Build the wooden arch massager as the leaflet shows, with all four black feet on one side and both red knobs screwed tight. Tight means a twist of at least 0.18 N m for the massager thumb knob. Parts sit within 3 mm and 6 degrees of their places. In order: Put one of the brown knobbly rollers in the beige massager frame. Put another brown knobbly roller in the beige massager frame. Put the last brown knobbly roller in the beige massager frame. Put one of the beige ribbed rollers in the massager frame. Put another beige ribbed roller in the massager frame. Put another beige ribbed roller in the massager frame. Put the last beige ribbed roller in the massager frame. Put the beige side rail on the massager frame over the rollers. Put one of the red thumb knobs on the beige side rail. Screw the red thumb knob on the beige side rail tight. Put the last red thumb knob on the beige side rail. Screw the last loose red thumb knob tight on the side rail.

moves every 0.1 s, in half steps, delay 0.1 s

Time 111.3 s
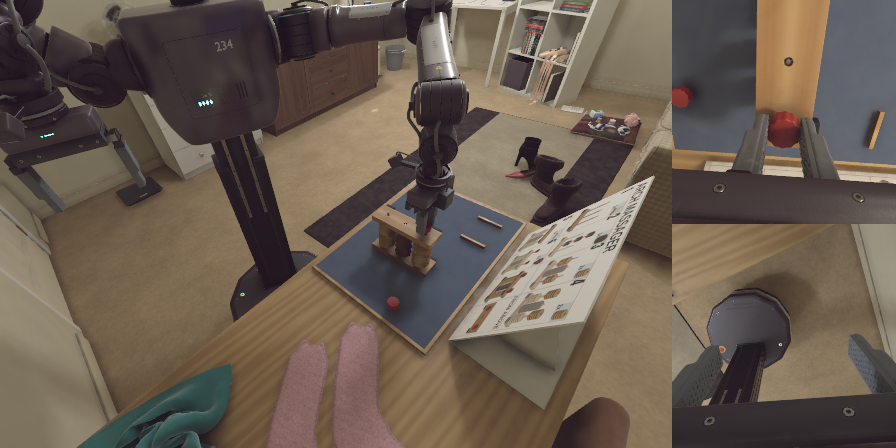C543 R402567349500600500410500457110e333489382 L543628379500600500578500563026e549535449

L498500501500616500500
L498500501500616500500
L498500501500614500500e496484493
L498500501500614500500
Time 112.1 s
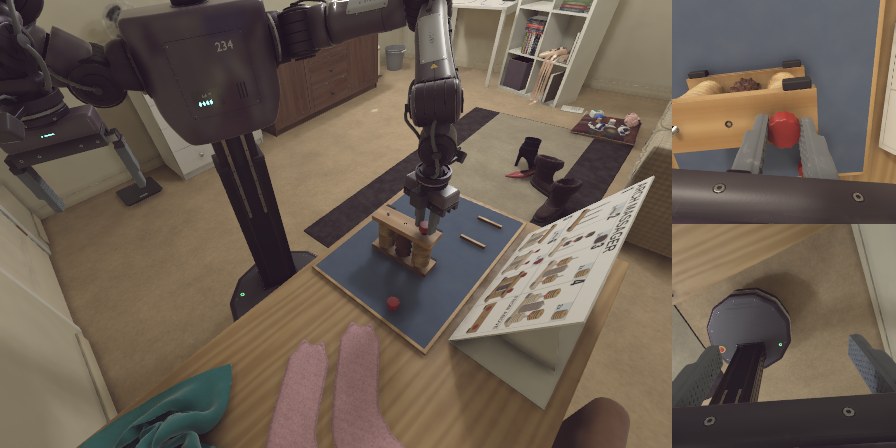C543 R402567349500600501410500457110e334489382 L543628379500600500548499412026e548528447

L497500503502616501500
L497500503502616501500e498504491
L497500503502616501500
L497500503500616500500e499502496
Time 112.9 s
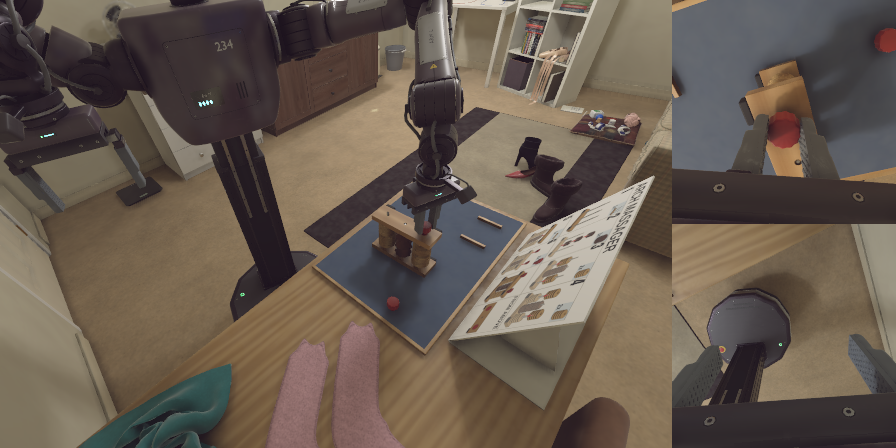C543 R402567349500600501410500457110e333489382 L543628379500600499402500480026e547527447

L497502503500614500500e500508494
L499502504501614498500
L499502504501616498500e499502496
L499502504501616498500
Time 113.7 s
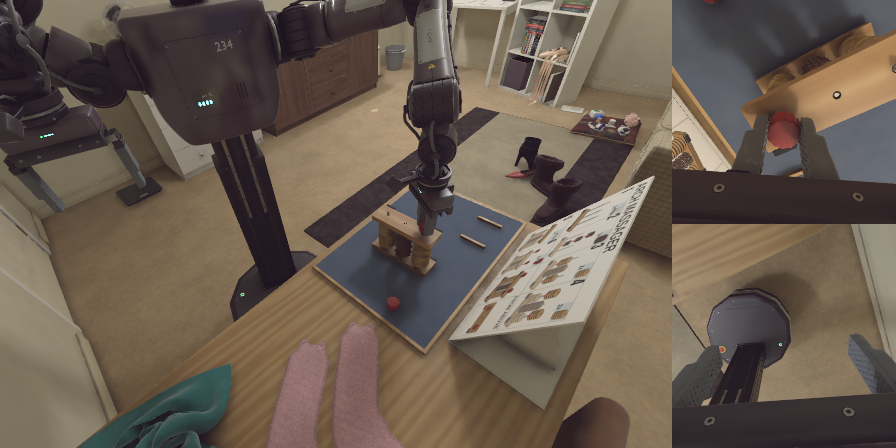C543 R402567349500600501410500457110e333489382 L543628379500600500485500599026e547525446

hold
hold
L499502504500498500514
L499502504500498500510
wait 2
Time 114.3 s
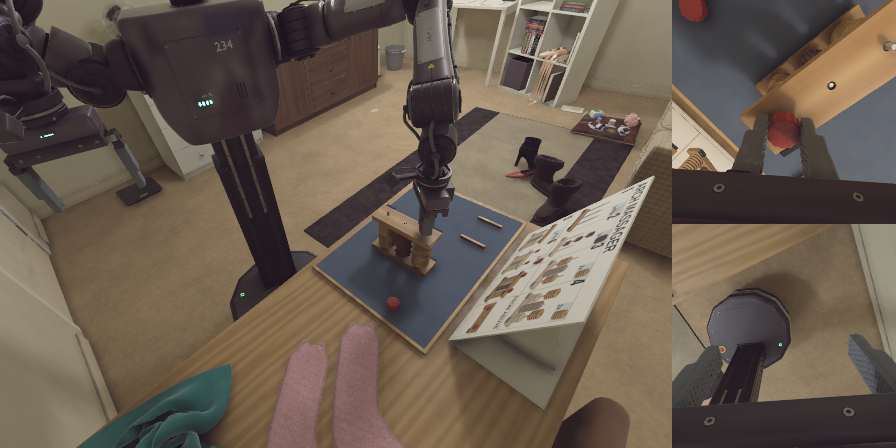C543 R402567349500600501410500457110e333489382 L543628379500600500496500600026e547524446

hold
hold
L500496500501492498500
L498496501501454498500
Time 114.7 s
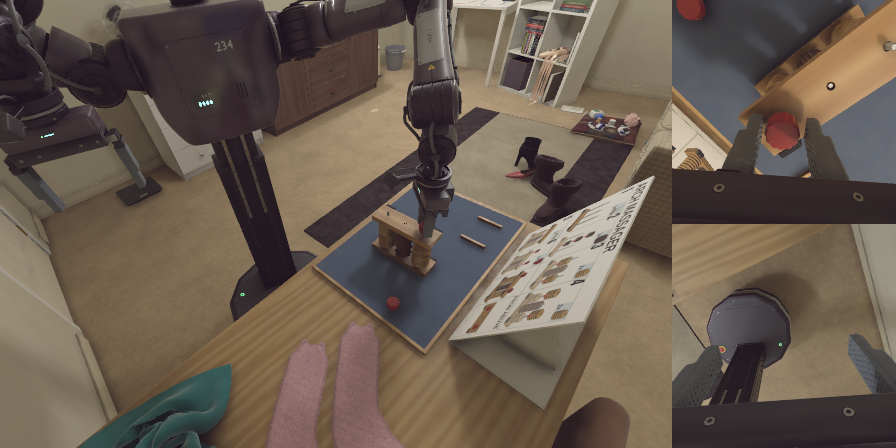C543 R402567349500600501410500457110e333489382 L543628379500600500494500600036e547524446

L498498501500414500500
L499500502500398500500
L501498502500394500500
L499498502498392499500
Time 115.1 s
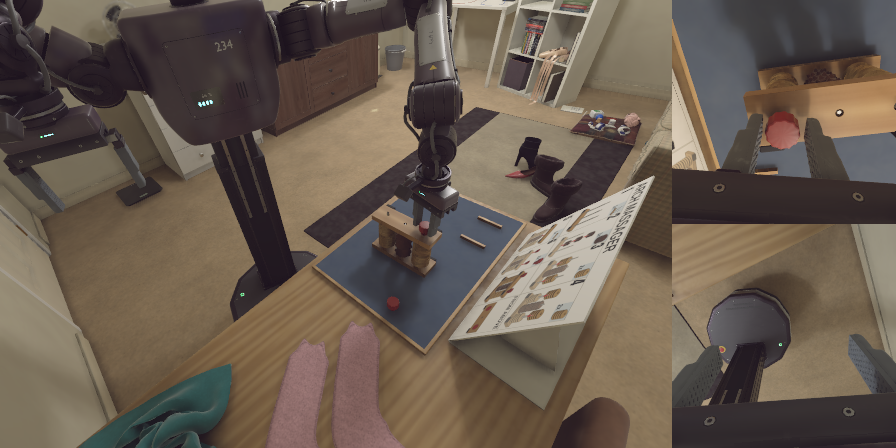C543 R402567349500600501410500457110e333489382 L543628379500600500437500577036e547527447

L498498501498392499500
L498498501500394500500e501508498
L499498502500394500500
L498498499500394500500
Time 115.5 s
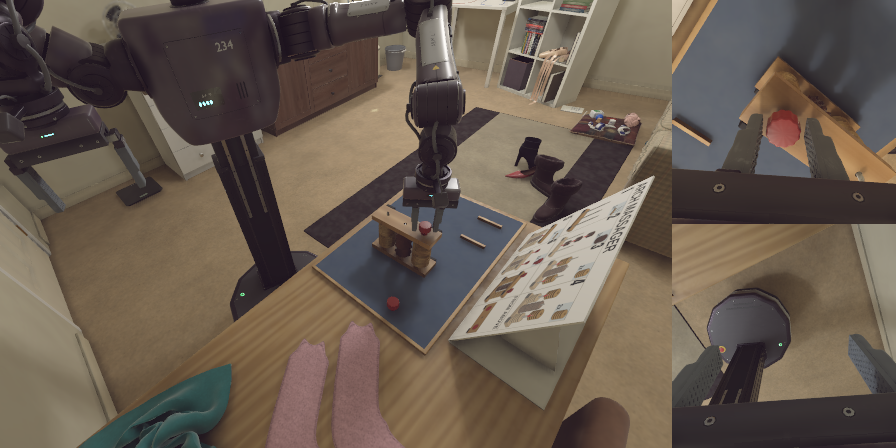C543 R402567349500600501410500457110e333489382 L543628379500600500400500496036e548531448

L498498501500394500500
L499498504501394498500
L499498504501394498500
L498498501500394500500e499498496
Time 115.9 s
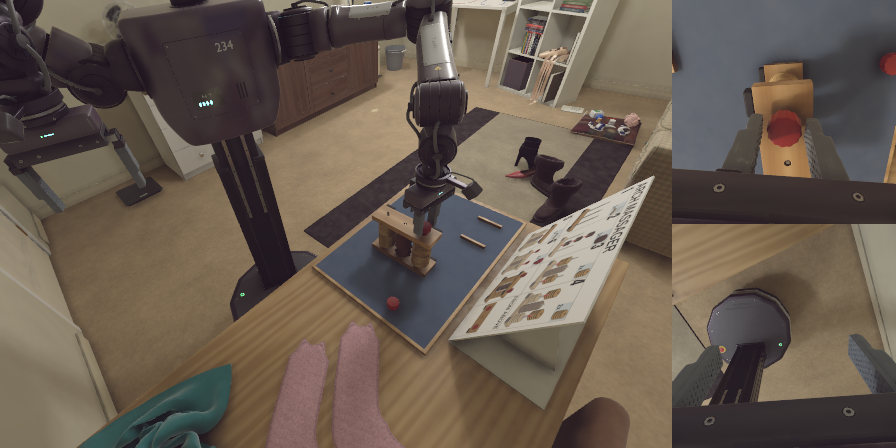C543 R402567349500600501410500457110e333489382 L543628379500600500427500432036e549534449

L499500502500394500500
L498498499500394500500e501502498
L499500502500392500500e499502496
L499496502500392500500e498494493
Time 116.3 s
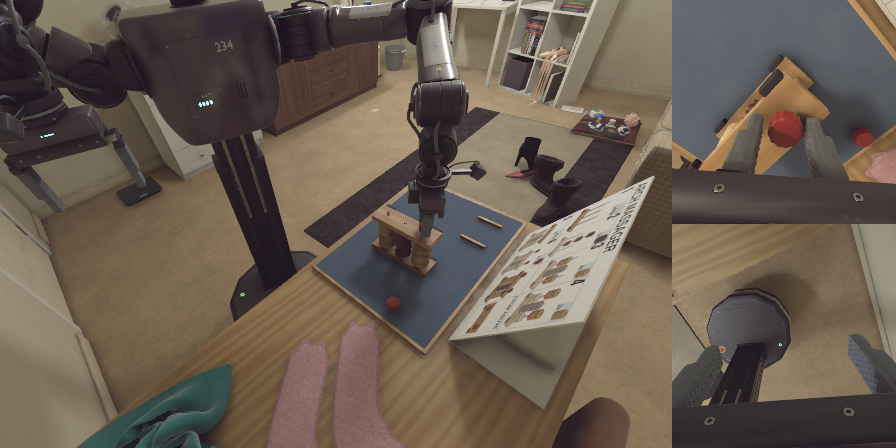C543 R402567349500600501410500457110e333489382 L543628379500600500509500400036e549535449

L498498501500400500500
L498498501500440500500
L499500504500480500500
hold
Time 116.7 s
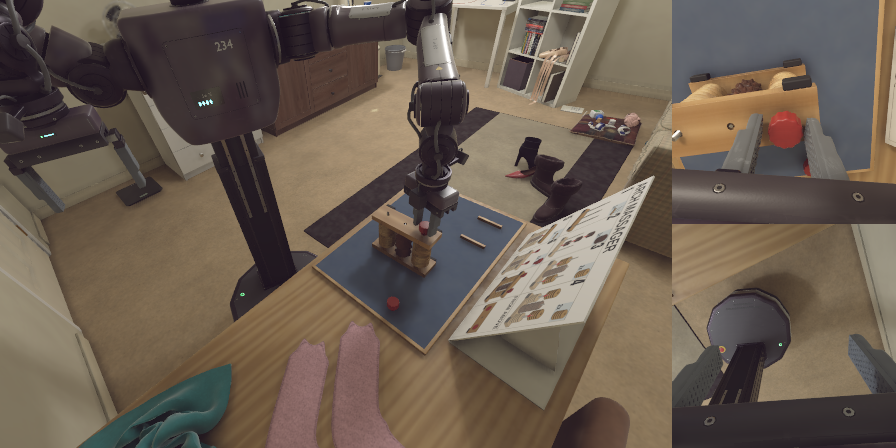C543 R402567349500600501410500457110e333489382 L543628379500600500554500416036e549535449

hold
L498498501501500498464
hold
hold
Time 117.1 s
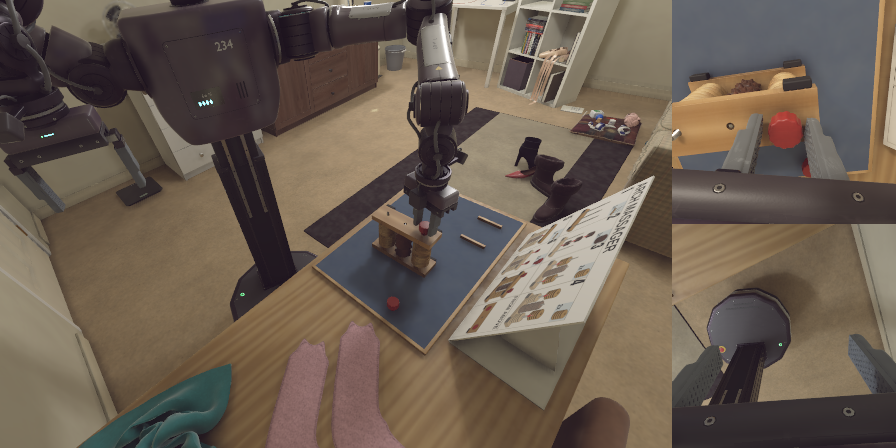C543 R402567349500600501410500457110e333489382 L543628379500600500554500416036e549535449

L499498502
hold
hold
L499498504500508500500
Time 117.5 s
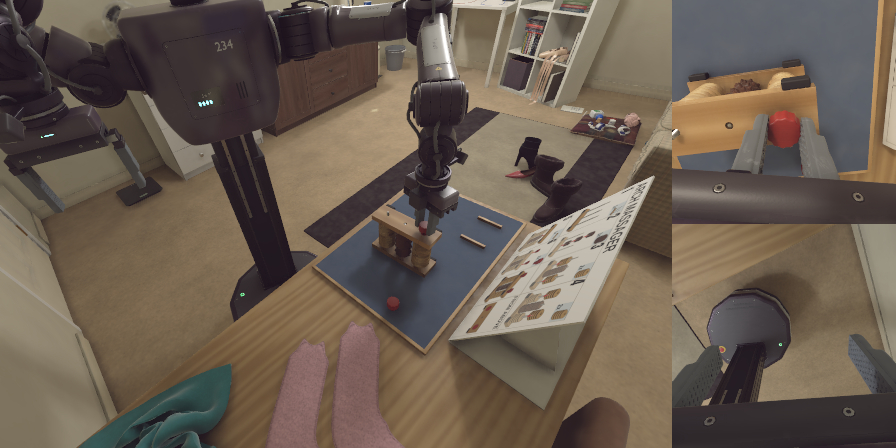C543 R402567349500600501410500457110e333489382 L543628379500600500554500416026e549535449

L499498504500544500500
L499500504500582500500e496486491
L498500501500598500500
L498500501500602500500
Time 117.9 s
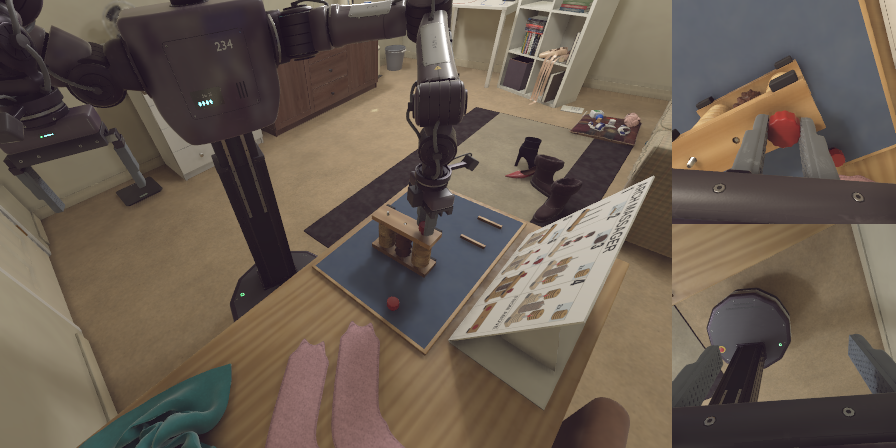C543 R402567349500600500410500457110e333489382 L543628379500600500515500401026e549533449

L499500504500602500500
L499502504500602500500e494486486
L499502504502602501500
L499502504502602501500
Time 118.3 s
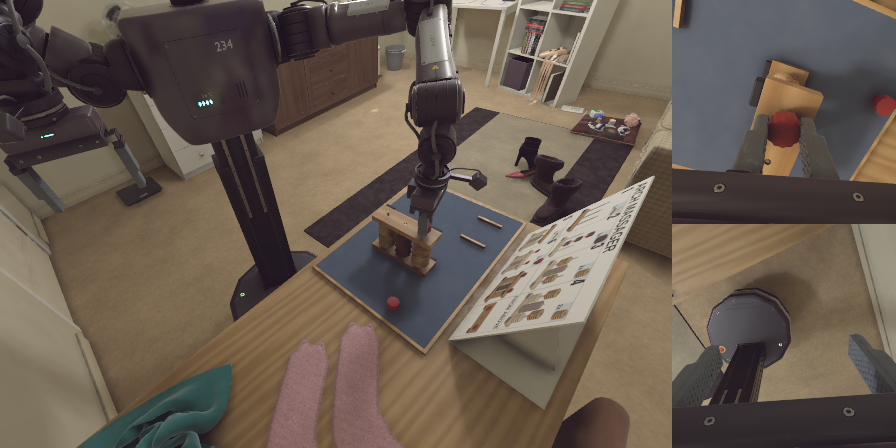C543 R401567349500600501410500457110e333489382 L543628379500600500434500425026e548530448

L499504504502604501500
L499504504502604501500
L499506504502604501500
L499508504502602501500
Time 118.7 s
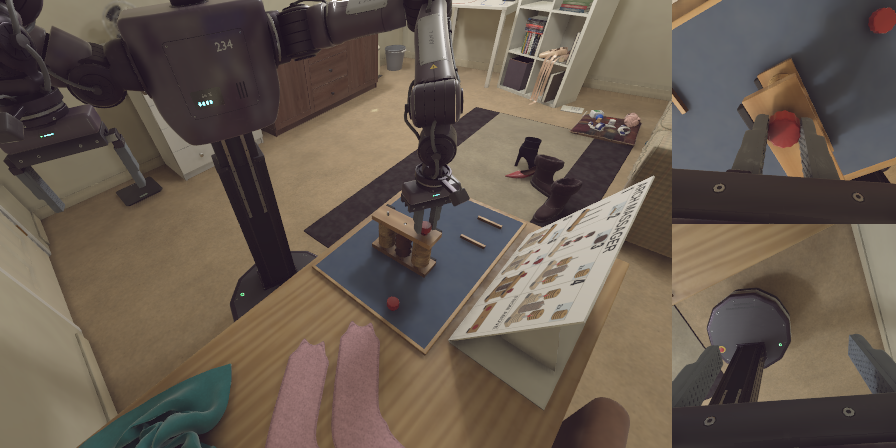C543 R402567349500600500410500457110e334489382 L543628379500600499401500485026e548528447

L499510504500596500500e498506491
L499510504500588500500e501512496
L499510504500578500500e500510494
L499512504500566500500
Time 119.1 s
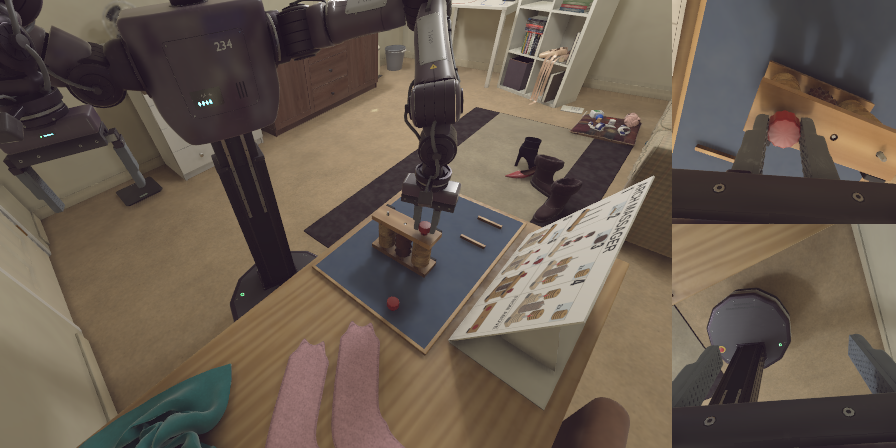C543 R401567349500600500410500457110e334489382 L543628379500600499414500552026e547527447

L497512503500542500500
hold
hold
hold
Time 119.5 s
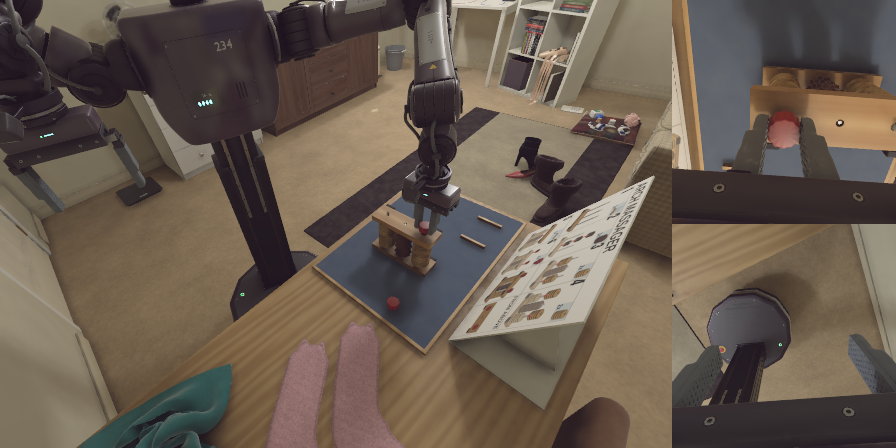C543 R401567349500600500410500457110e334489382 L543628379500600499429501571026e547527447

L499510504502502501520
hold
hold
hold
hold
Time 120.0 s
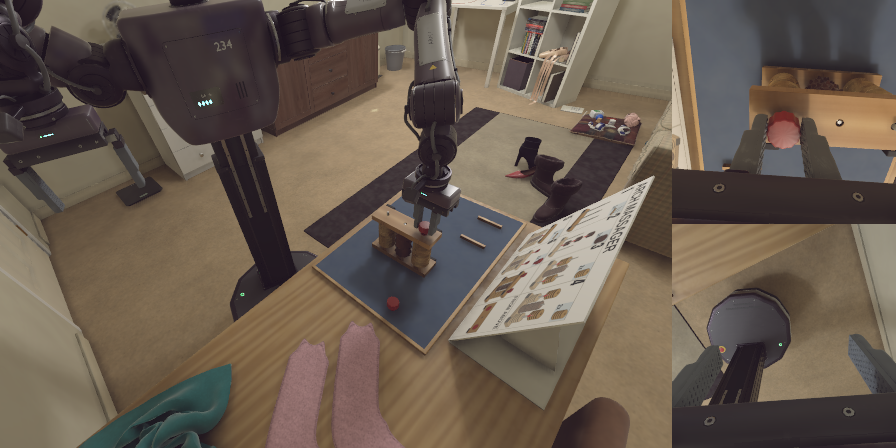C543 R402567349500600501410500457110e334489382 L543630380500600500430500571043e547528446

hold
L498496501
hold
hold
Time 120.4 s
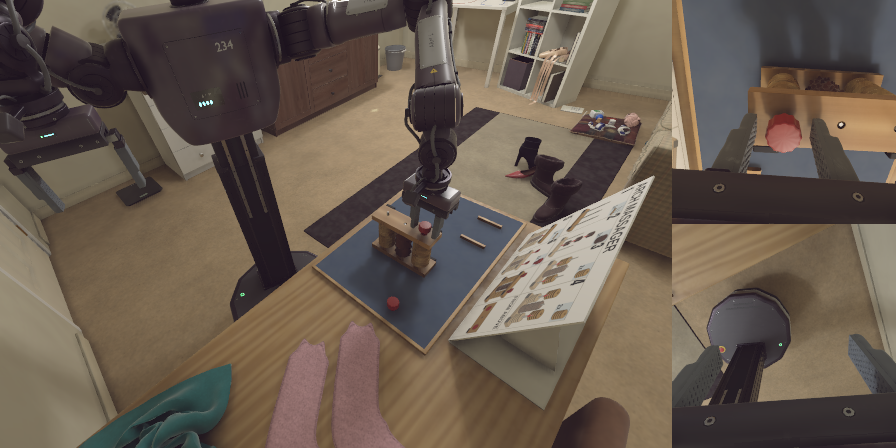C543 R402567349500600500410500457110e333489382 L543630379500600500430500571046e547528446

hold
hold
L496470499500492500500
L491444493500480500500
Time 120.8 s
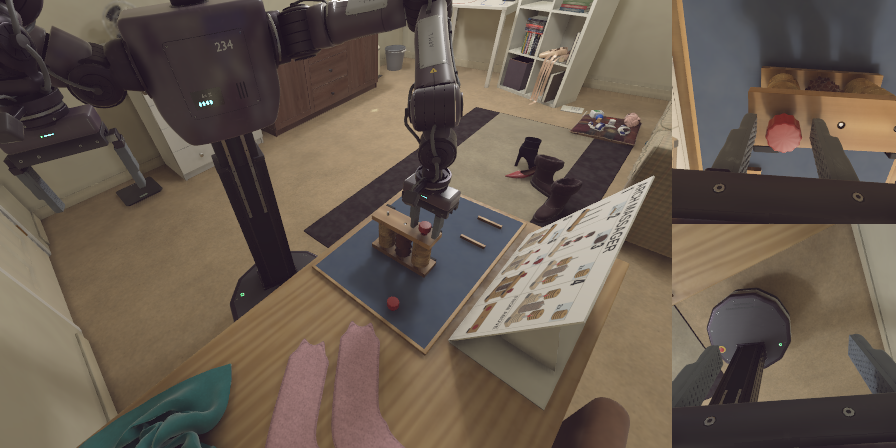C543 R402567349500600501410500457110e333489382 L543629379500600500429499571046e547528446

L480456476499450498500
L468490460501418498500
L462524450500402500500
L463546448500398500500
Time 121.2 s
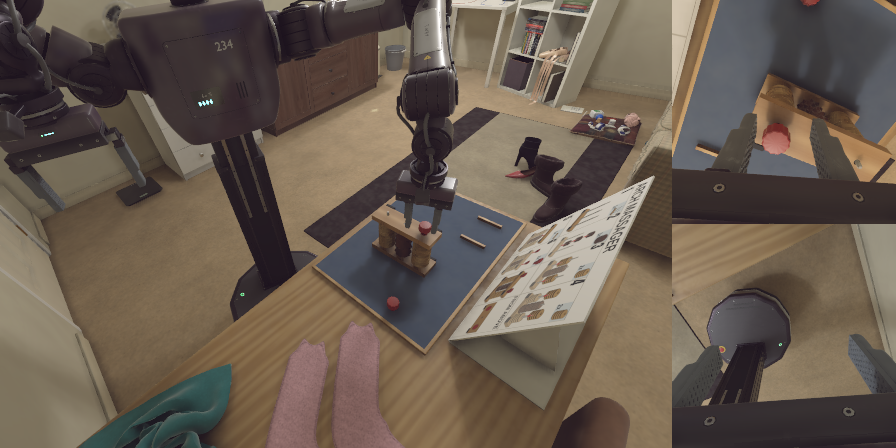C543 R401567349500600500410500457110e333489382 L538623372500600500405500532046e546526443

L464554450500398500500e476536437
L463554452498398499500
L463552452498398499500
L463554452498398499500
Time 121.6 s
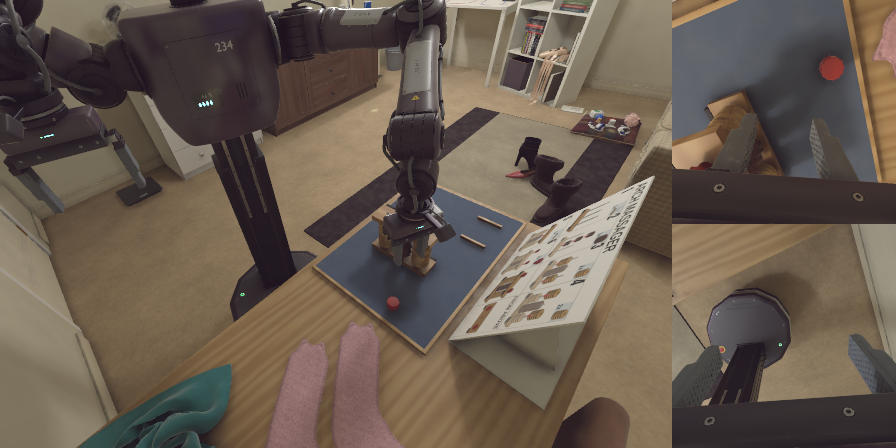C543 R402567349500600500410500457110e333489382 L529636360500600500415500447046e540538427

L463556452498400499500
L465554455500406500500
L474546468500430500500
L485536481498458499500
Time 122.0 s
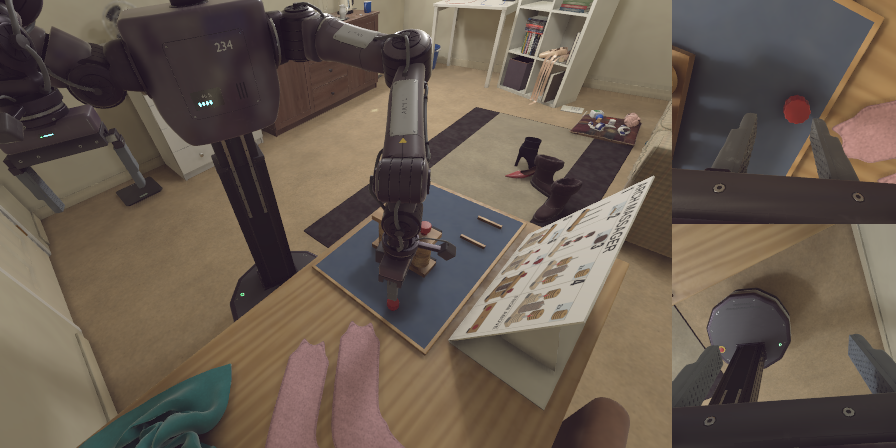C543 R401567349500600501410500457110e333489382 L523647350500600501462501408046e533547419

L493518494498480499500
hold
hold
L501498502
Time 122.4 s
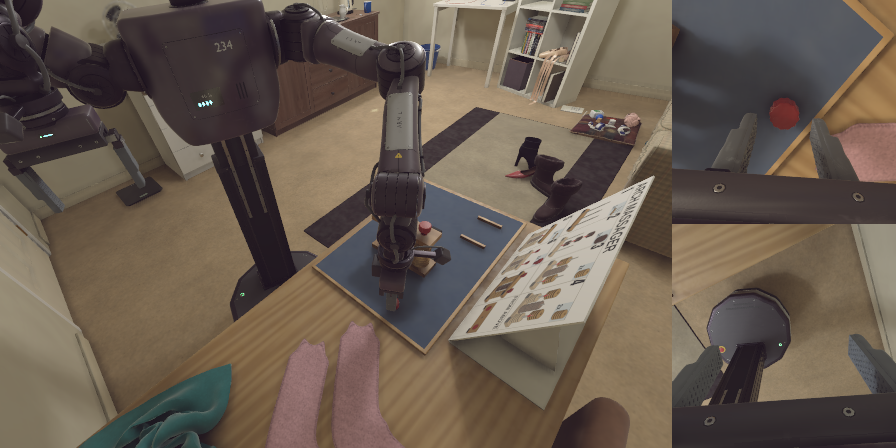C543 R401567349500600500410500457110e333489382 L521651349500600500475500403046e530551416

L500502500
L500514500
L501528502
L501532504
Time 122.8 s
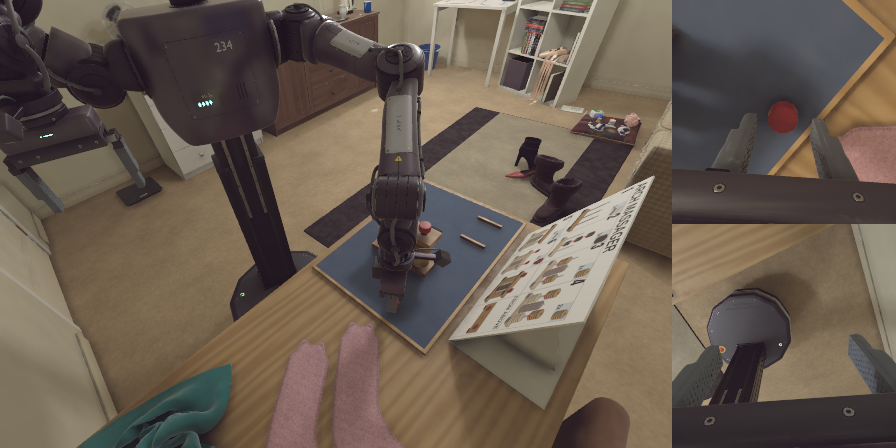C543 R401567349500600501410500457110e333489382 L522653348500600500474500403046e530552415

L499524504
L499512502
hold
hold
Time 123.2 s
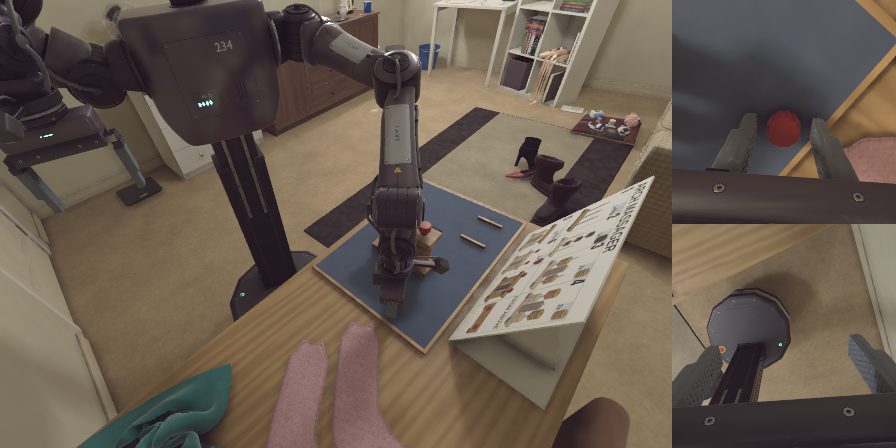C543 R401567349500600501410500457110e333489382 L522658348500600500474500403046e528555415

hold
L499498502500500500460
L499498502500500500460
L499498504500500500460
hold
L501498502498500499460
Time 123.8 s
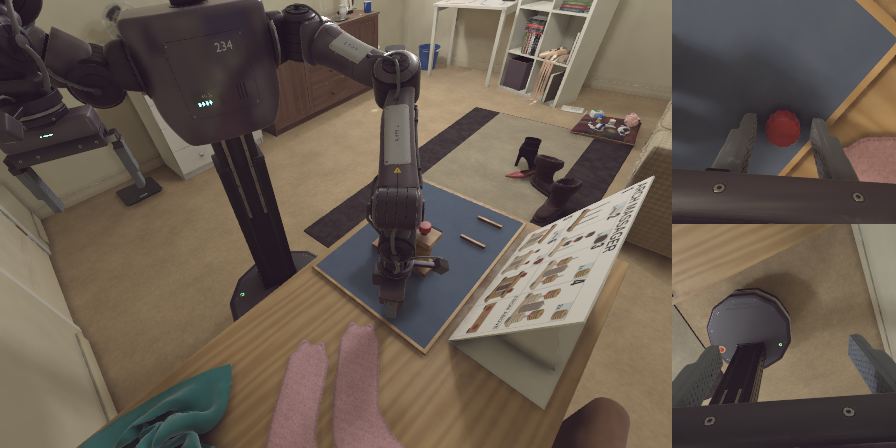C543 R401567349500600501410500457110e333489382 L522658349500600500474500403036e528555415

L501498502498500499471
hold
hold
hold
hold
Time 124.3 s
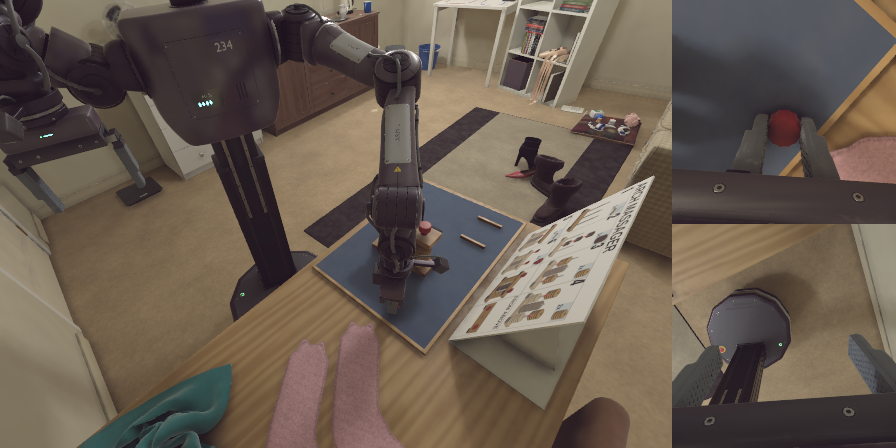C543 R401567349500600501410500457110e333489382 L522658348500600500474500403026e528555415

L499468510500488500500
L500438521500474500500
L501426540500444500500e538470536
L502430559502416501500e542476549
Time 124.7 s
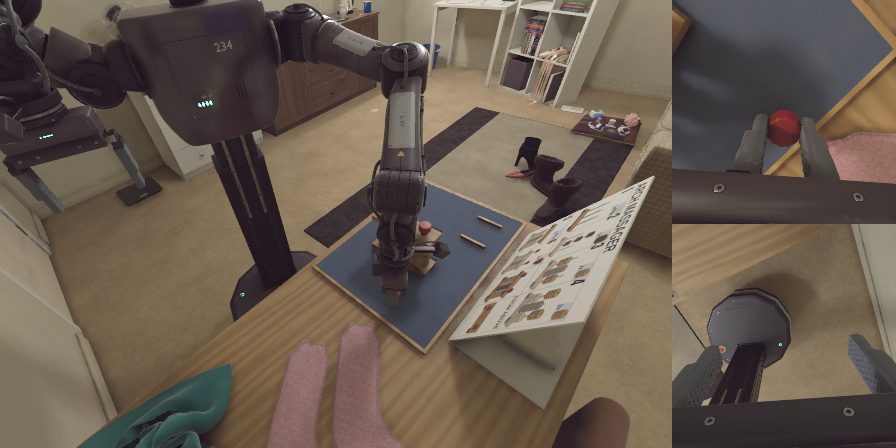C543 R401567349500600501410500457110e333489382 L522649351501600499489499401026e532552418

L504440568500402500500e543470556
L503452569500398500500e536458550
L503456571501396502500e532448548
Re507498498 L503456571501396502500e526442549
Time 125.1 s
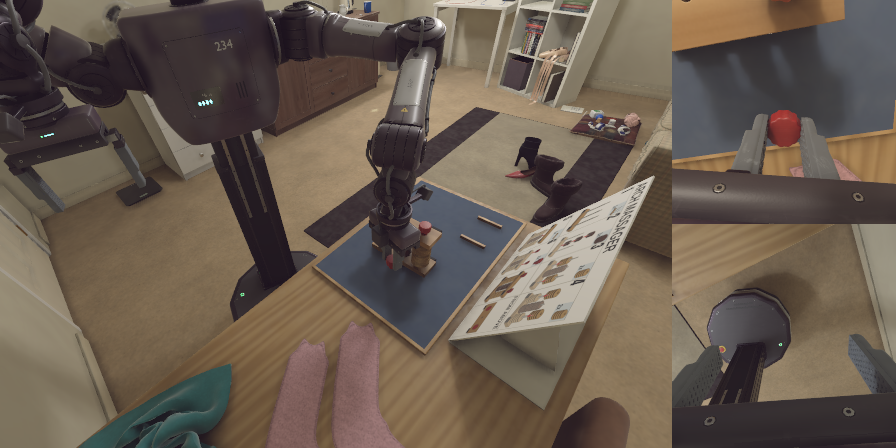C543 R402567349500600501410500457110e333489382 L523637366501600499560499420026e542544431

L503456571502396501500e519448549
L503456571502396501500e518462555
L503458571500396500500e516466561
L503458571500394500500e514470562
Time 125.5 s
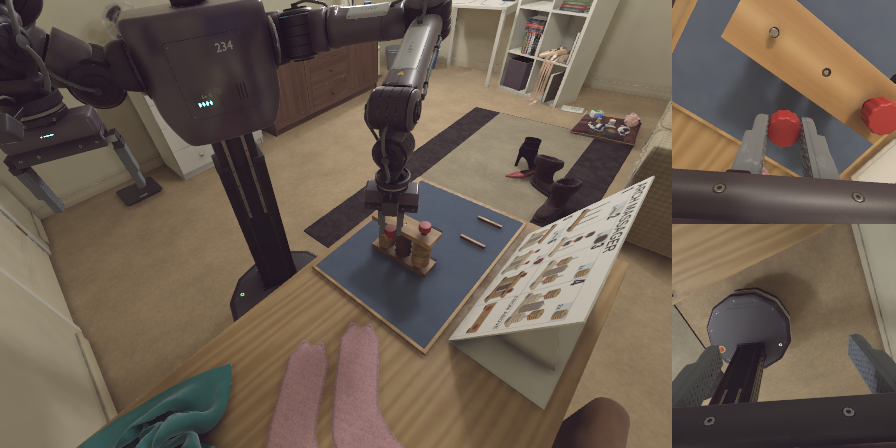C543 R401567349500600501410500457110e333489382 L523627381501600500599499486026e547534444

L503462571499394502500e511480565
L503474565499402502500e508494560
L501500548502428501500e506512537
L500520529502456501500e503516513
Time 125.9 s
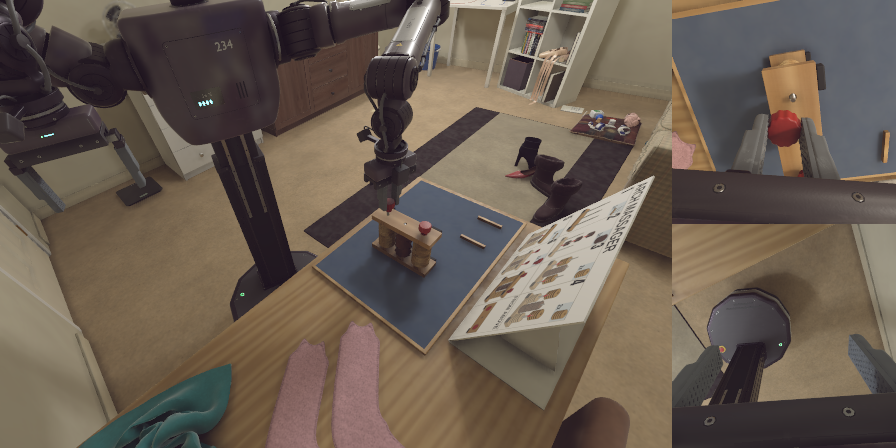C543 R402567349500600500410500457110e334488382 L524621396500600499579500561026e550530461

L498518514500480500500
L499506504500494500500
hold
hold
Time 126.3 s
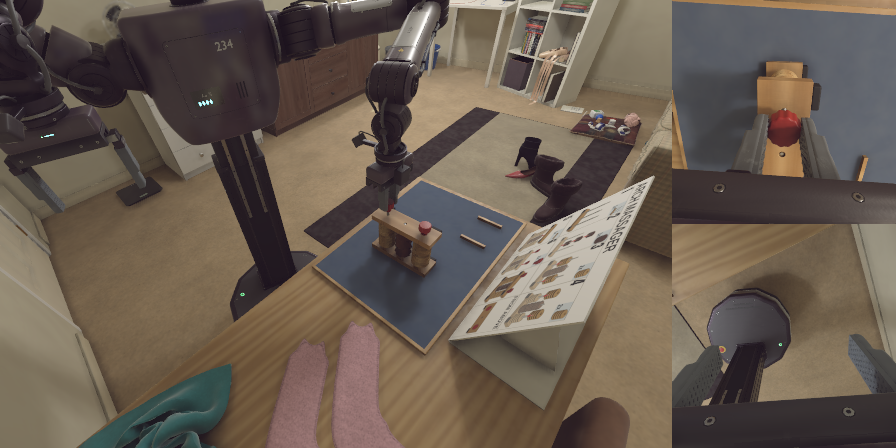C543 R402567349500600501410500457110e334488382 L524624398500600500573500569026e551531462

L498502501
L498506501
L499506502
L500506500
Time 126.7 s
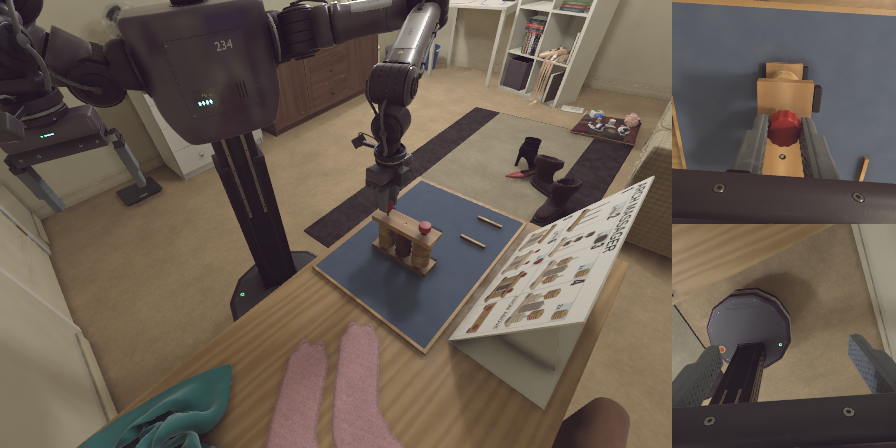C543 R402567349500600500410500457110e334488382 L524625398500600500573500568026e551532462

L499510502
L498512501
hold
hold
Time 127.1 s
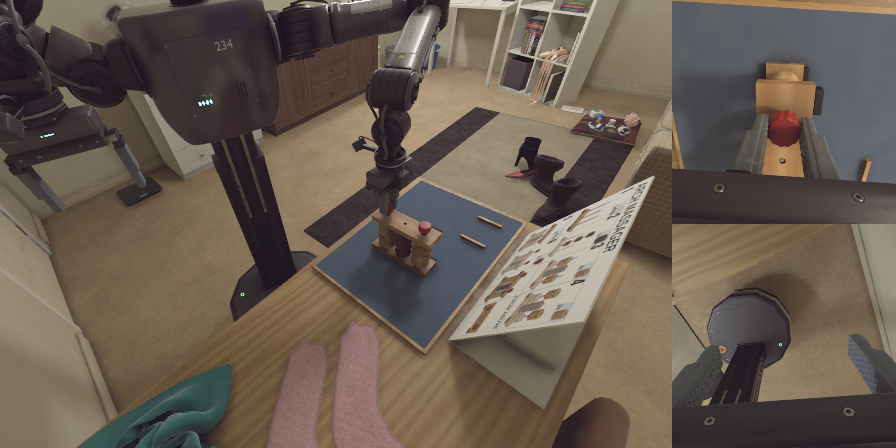C543 R402567349500600501410500457110e334488382 L524627397500600500573500568026e551532461

hold
L498502501500548500500
L498502501500598500500e501492498
L499502502500614500500
L498502501500616500500
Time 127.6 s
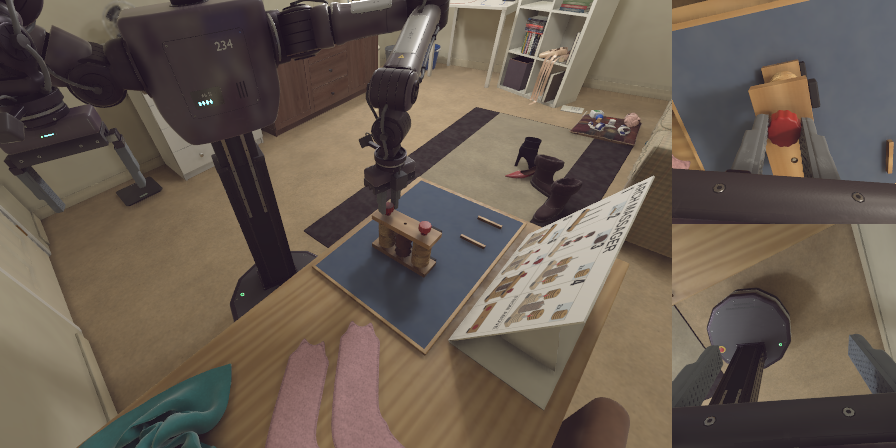C543 R402567349500600501410500457110e334489382 L524627398500600500596500528026e551532461

L498502501500616500500e498492491
L499502502500616500500
L499502502500616500500e498488493
L499502502500616500500
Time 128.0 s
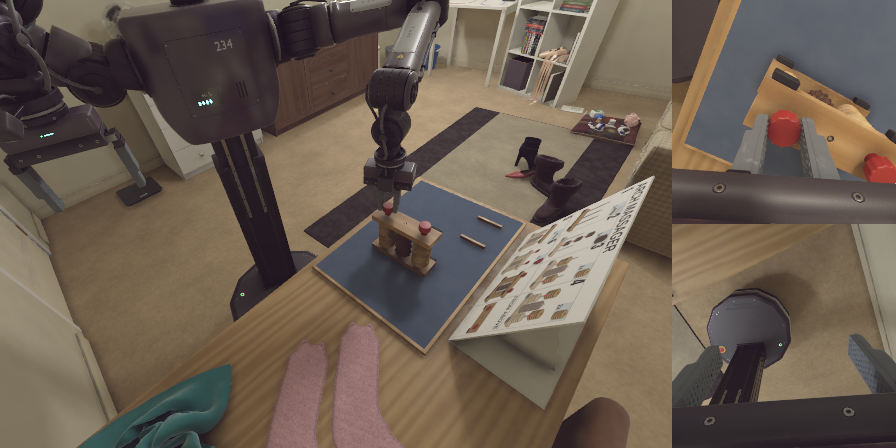C543 R402567349500600500410500457110e334488382 L524627398500600500589500454026e550530460

L499502502500616500500
L500502500500616500500e498490491
L500502500500616500500
L500502500500616500500e498486493
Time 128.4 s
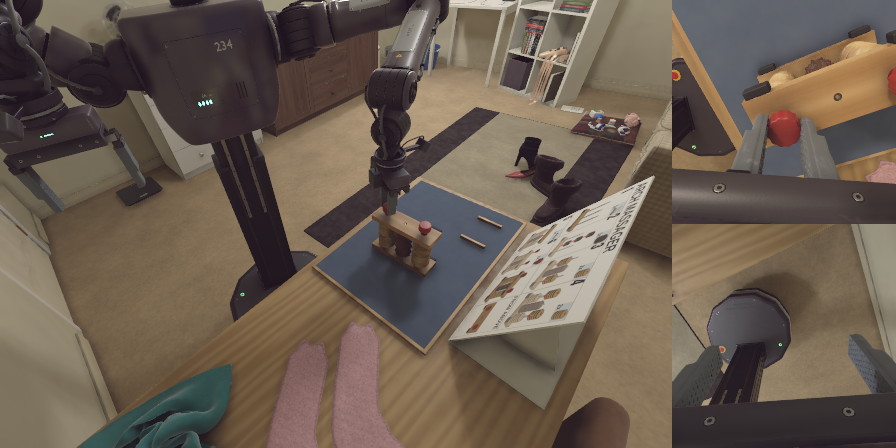C543 R402567349500600500410500457110e334488382 L524627398500600500522500402026e550528460

L500502500500616500500e499500496
L500502500500616500500
L500502500500616500500
L500502500500616500500
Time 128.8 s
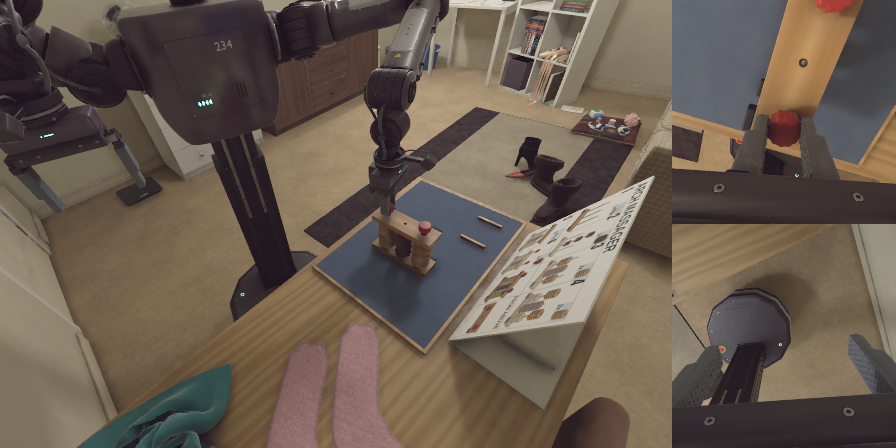C543 R402567349500600501410500457110e334489382 L524627398500600500431500428026e550527459

L500502500500616500500
L500502500500616500500e501504498
L500502500500616500500
L500502500500616500500
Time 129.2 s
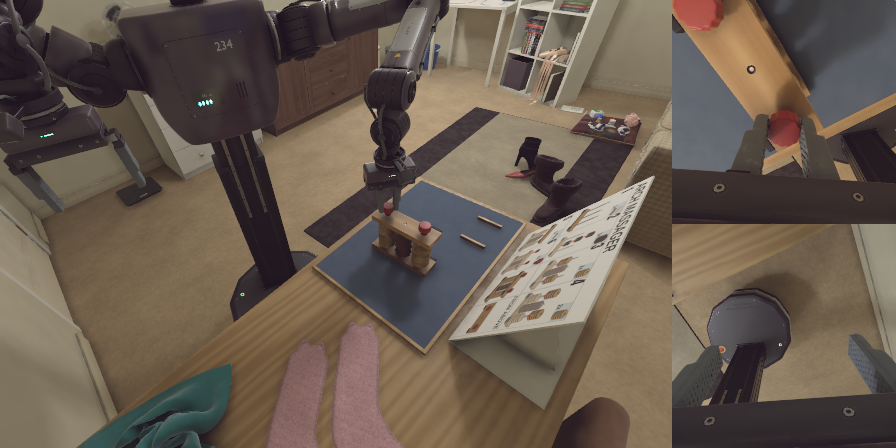C543 R402567349500600500410500457110e334489382 L524627398501600500400501496026e550527459

L500502500500618500500e501504498
L498502499500616500500
L500502500500616500500
L499502502500616500500
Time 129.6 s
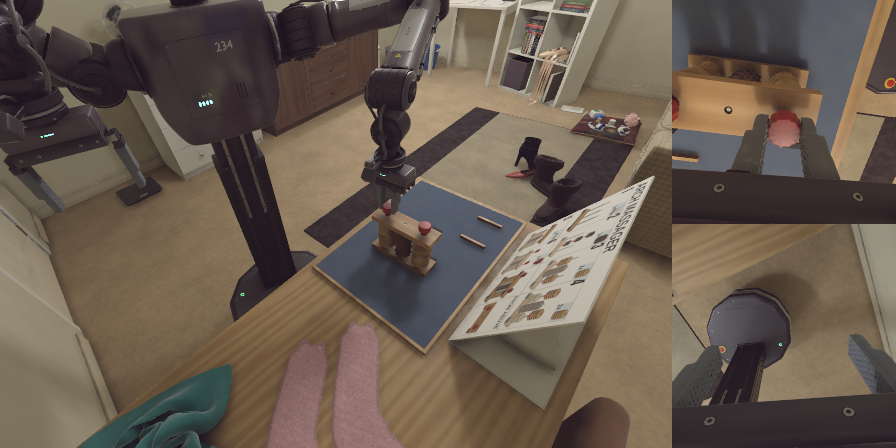C543 R402567349500600501410500457110e334489382 L524627398500600500433500574026e550528460

L498502501500616500500
L498500501500608500500e496486491
L498500501500568500500
hold
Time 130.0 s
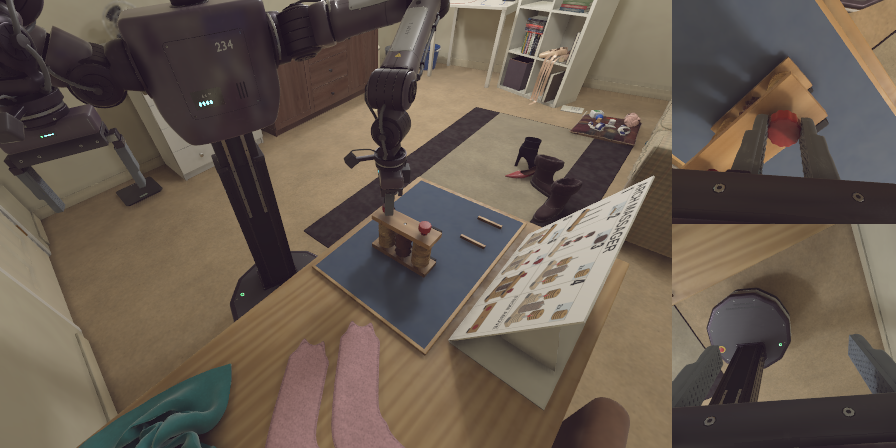C543 R402567349500600500410500457110e334489382 L524627398500600500511500599026e550526459

L498500501500504500500
hold
L498500501500500500515
L498500501500500500510
hold
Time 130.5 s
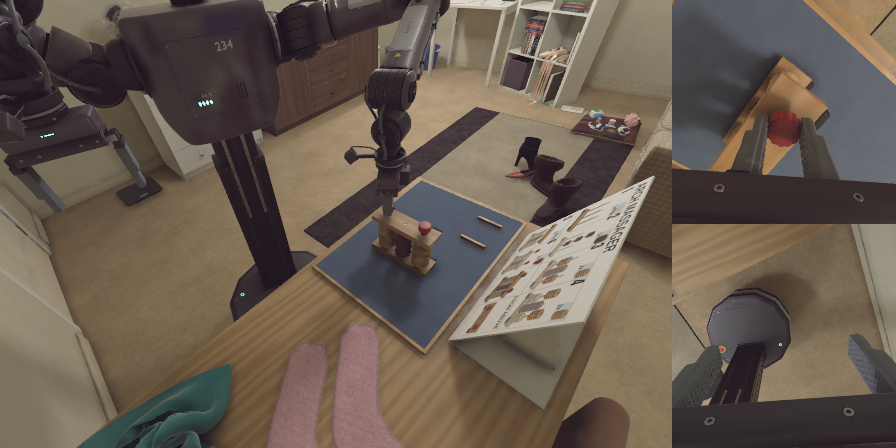C543 R402567349500600501410500457110e334489382 L524627397500600500522500598026e549525459

hold
hold
hold
L499500502500492500500
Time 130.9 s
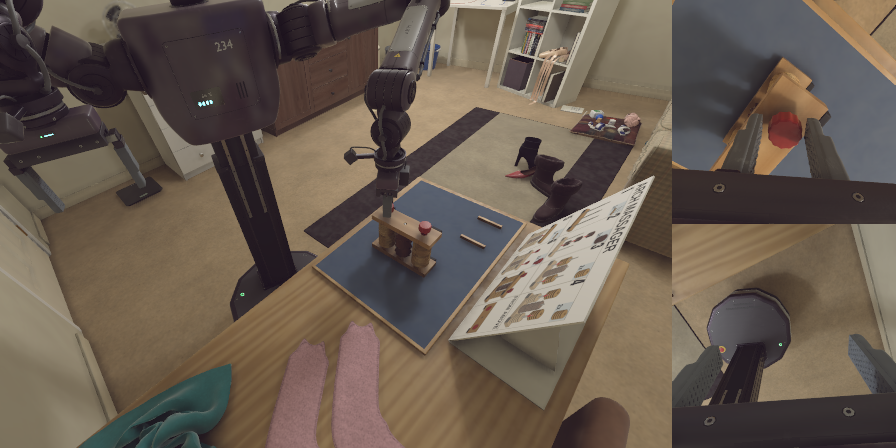C543 R402567349500600501410500457110e334489382 L524627397500600500522500598036e549525459

L499500502500452500500
L499498502500408500500
L499498502500388500500
L499498502498384499500e500504500
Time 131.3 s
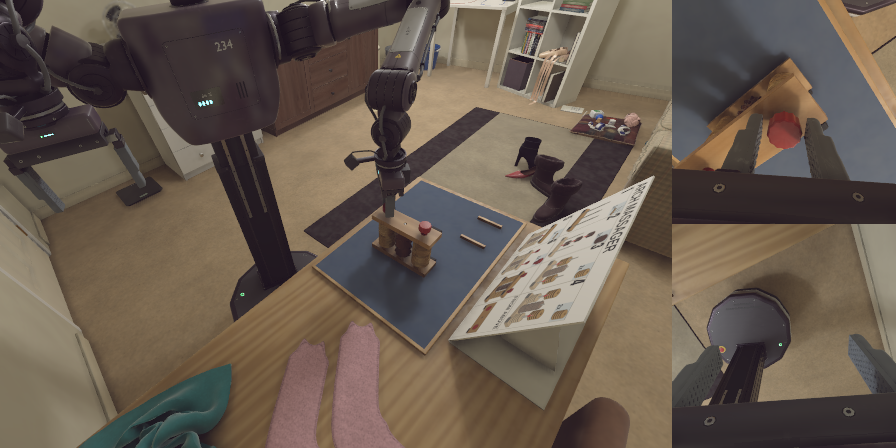C543 R402567349500600501410500457110e334489382 L524627398500600500475500597036e550528460

L499498502499384498500
L498498501500384500500
L498500501500384500500
L499498502500384500500
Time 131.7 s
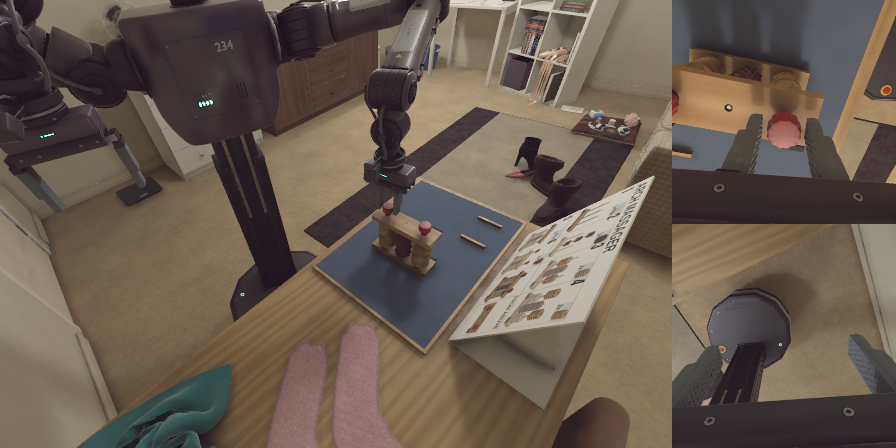C543 R402567349500600501410500457110e334489382 L524627398500600500409500542036e550529460

L499498502500384500500e501506498
L499498502500384500500
L498498501500384500500
L498500501500384500500e502506501
